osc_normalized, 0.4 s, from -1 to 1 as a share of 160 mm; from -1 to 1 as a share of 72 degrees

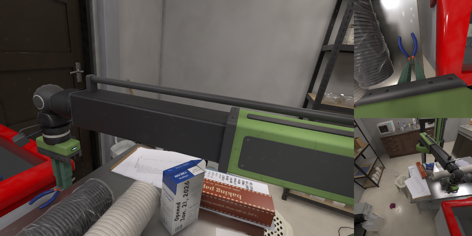R 571 647 857, 0 0 -100, 64 77 0, 14. Camera 29 512 1263, 88 -33 -35, -32 -94 8

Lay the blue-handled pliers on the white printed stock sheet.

[0.000, 0.000, 0.233, 0.000, 0.000, 0.000, 0.85]
